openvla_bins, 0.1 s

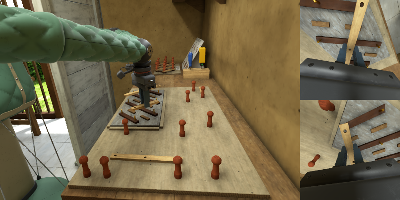R -20 14 733, 7 93 37, -52 -28 81, 19. L -35 -58 950, 7 93 37, -56 -27 78, 19. Camera 387, -7 -92 -37

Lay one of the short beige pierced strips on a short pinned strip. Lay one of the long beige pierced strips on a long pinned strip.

127 130 130 129 126 127 0 128 128 128 128 128 128 0
